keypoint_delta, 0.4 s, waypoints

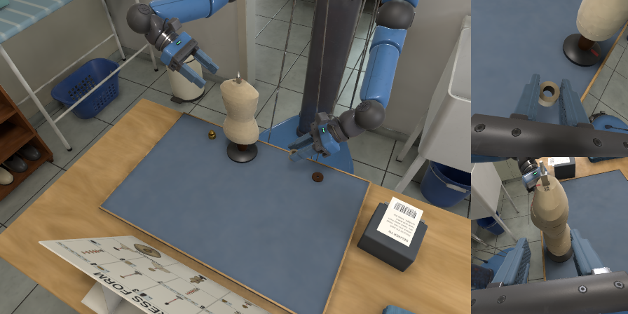R -104 553 732, 74 54 -40, -48 1 -88, 57. L 135 732 599, -79 61 -1, -1 0 100, 29. Base. Camera 821, -4 78 63, 100 5 0

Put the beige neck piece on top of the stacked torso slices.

R500500500 L474409499494491495494491510 B500500500
